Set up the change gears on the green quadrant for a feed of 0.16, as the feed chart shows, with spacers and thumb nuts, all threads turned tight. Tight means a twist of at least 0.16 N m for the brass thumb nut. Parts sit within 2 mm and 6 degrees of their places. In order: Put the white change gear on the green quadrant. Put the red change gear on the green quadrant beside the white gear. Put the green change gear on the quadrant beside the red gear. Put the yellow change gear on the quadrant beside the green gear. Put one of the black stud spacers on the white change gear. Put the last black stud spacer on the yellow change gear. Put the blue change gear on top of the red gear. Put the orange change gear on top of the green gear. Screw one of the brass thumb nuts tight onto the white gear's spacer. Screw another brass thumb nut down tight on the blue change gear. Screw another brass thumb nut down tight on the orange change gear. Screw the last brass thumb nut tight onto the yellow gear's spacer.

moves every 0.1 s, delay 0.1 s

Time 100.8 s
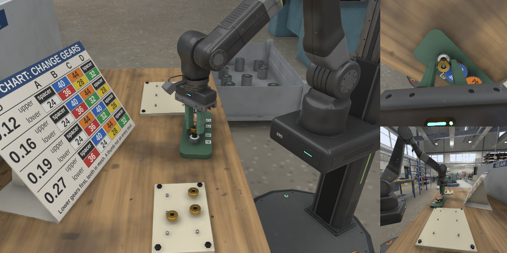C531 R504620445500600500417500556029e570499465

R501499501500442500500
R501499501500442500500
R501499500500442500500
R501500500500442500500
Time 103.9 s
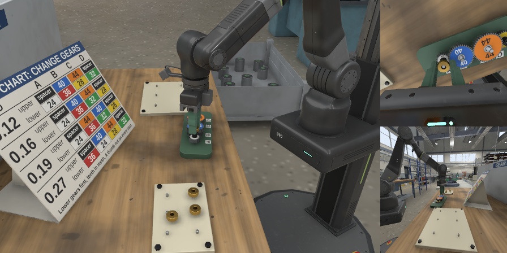C531 R504620445500600500550500587024e570499465

R501500500500558500500
R501500500500558500500
R501500500500558500500
R501500500500558500500
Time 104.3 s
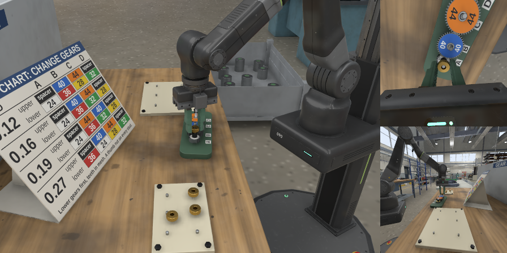C531 R504620445500600500599500517024e570499465

R501500500500558500500
R501500500500558500500
R501500500500558500500
R501500500500558500500
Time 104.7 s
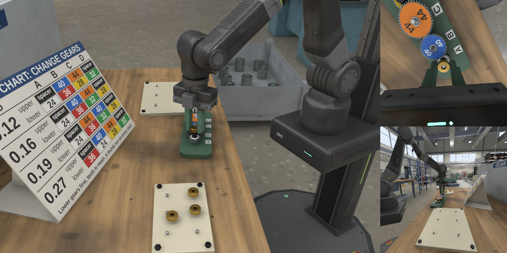C531 R504620445500600500575500434024e570499465

R501500500500558500500
R501500500500558500500
R500500500500557500500
R500500501500557500500
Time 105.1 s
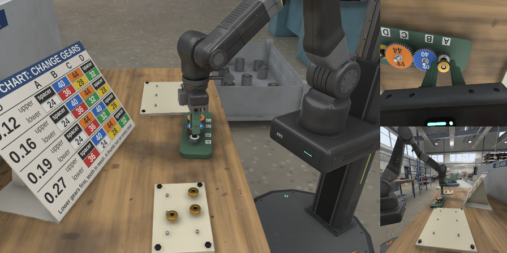C531 R504620445500600500497500400024e570499465

R500500501500558500500
R501500501500558500500
R501500501500558500500
R501500501500558500500
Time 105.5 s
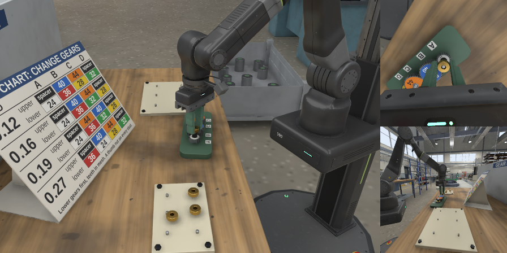C531 R504620445500600500421500439024e570499465

R501500501500558500500
R501500501500558500500
R501500501500558500500
R501500501500558500500
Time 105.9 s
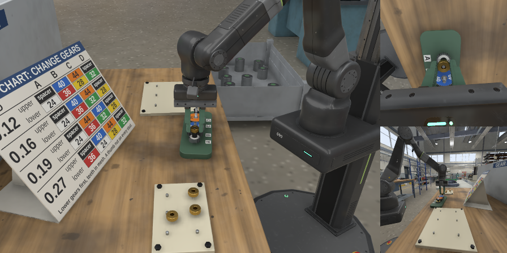C531 R504620445500600500402500522024e570499465

R501500501500554500510
R501500501500533500505
R501500501500512500500
hold
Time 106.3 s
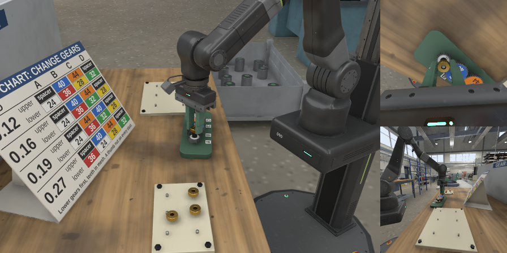C531 R504621445500600500434500575033e570499465

R501499500500496500500
R501499500500475500500
R501499500500453500500
R501499500500444500500
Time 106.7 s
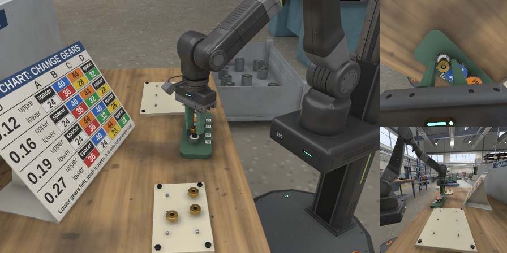C531 R504621445500600500417500556029e570499465

R501499501500442500500
R500499501500442500500
R500499500500442500500
R501500500500442500500
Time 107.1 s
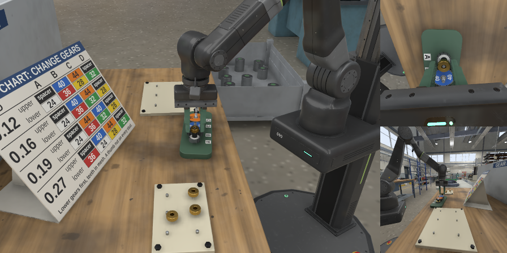C531 R504621445500600500404500472029e570499465

R501500501500442500500
R501499501500442500500
R501499500500442499500
R501499500500442499500
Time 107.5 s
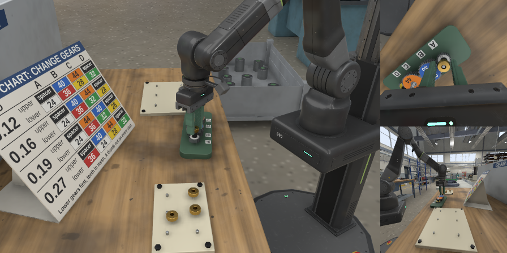C531 R504621445500600500461500408029e570499465

R501500500500443500500
R501499501500443500500
R501499501500442500500
R500499500500442500500
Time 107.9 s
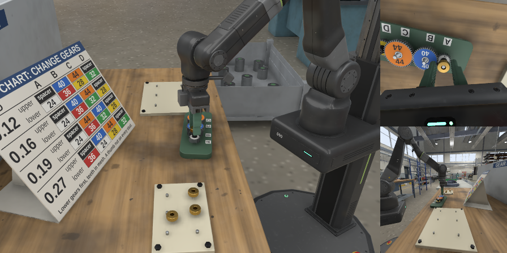C531 R504621445500600500546500411029e570499465

R501500500500442500500
R501500500500442500500
R501499501500442500500
R501499501500442500500
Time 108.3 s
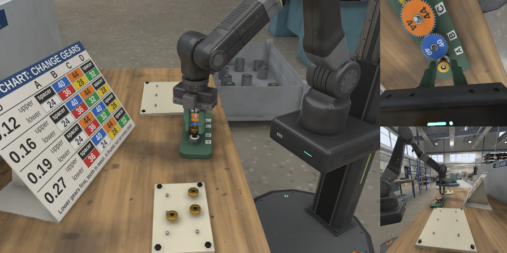C531 R504621445500600500598500479029e570499465

R501499501500442500500
R501499500500443500500
R501499500500443500500
R501500500500442500500
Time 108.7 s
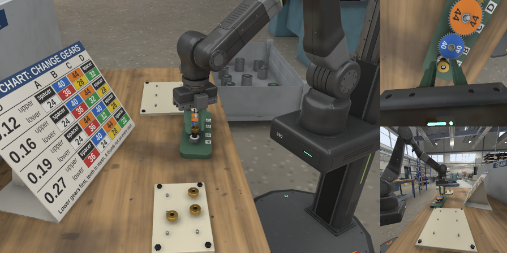C531 R504621445500600500578500562029e570499465

R500500500500446500484
R500499501500467500500
R501499501499488500500
hold
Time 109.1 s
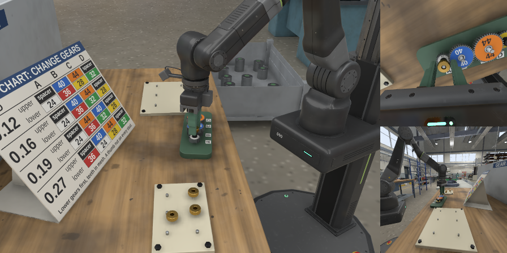C531 R504621445500600500527499596024e569499465

hold
hold
hold
R501499501500524500500
R501499501500548500500
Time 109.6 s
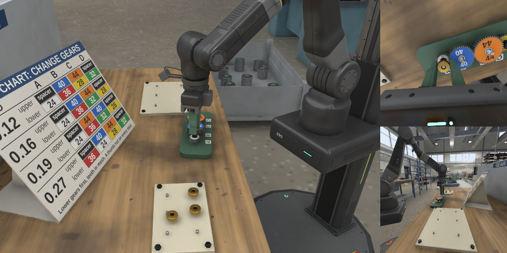C531 R504621445500600500540500592024e570499465

R501499500500557500500
R501499500500557500500
R501499500500556500500
R501499500500556500500
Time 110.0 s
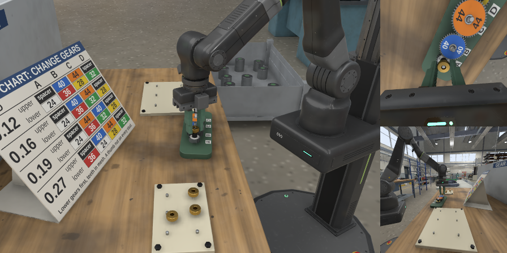C531 R504621445500600500596500530024e569499465

R501499501500557500500
R501499501500557500500
R501499500500557500500
R501499500500557500500
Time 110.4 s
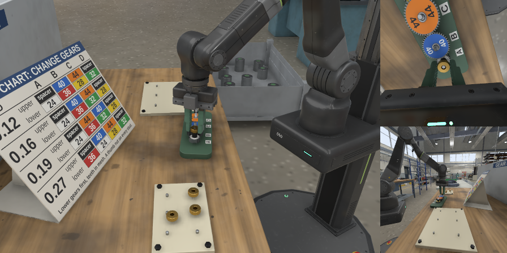C531 R504621445500600500584500446024e570499465

R501499500500556500500
R501499501500556500500
R501499501500557500500
R501499501500557500500
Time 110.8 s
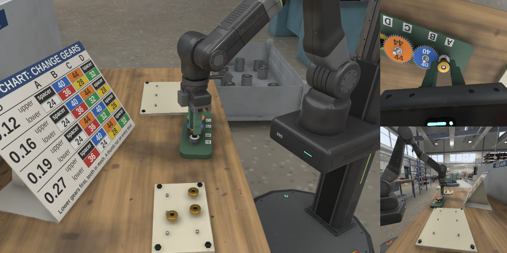C531 R504621445500600500514500401024e570499465

R501499501500557500500
R501499501500557500500
R501499501500556500500
R501499501500556500500
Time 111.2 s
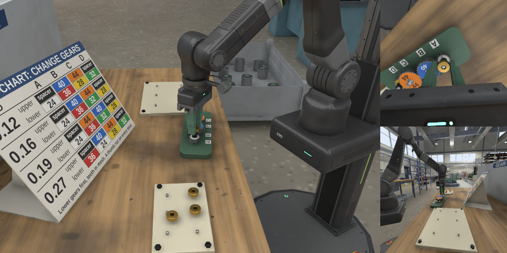C531 R504621445500600500442500418024e570499465

R501499501500557500500
R501499501500555500500
R501499501500541500500
R501499500500527500500
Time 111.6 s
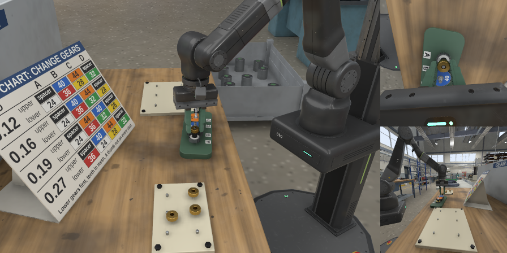C531 R504621445500600500400500490024e570499465

R501499500500520500500
R501499500500519500500
R501499501500520500500
R501499501500520500500
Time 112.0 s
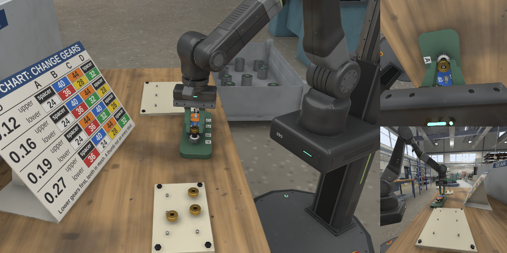C531 R504621445500600500402500519024e570499465

R501499500500519500500
R501499500500517500500
R501499500500510500500
hold
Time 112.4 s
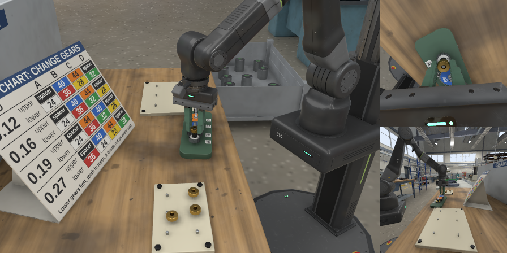C531 R504621445500600500409500541024e569499465

hold
R501499501500501500500
hold
R501499500500501500510
R501499500500501500506
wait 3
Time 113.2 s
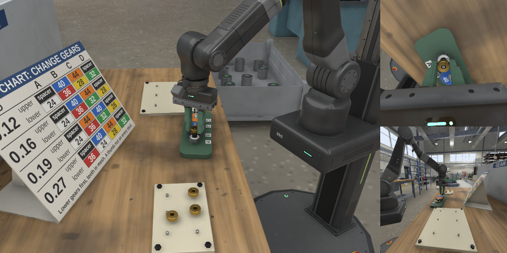C531 R504621445500600500409500541029e569499465

hold
R501493500
R501482497
R501478488500490500505
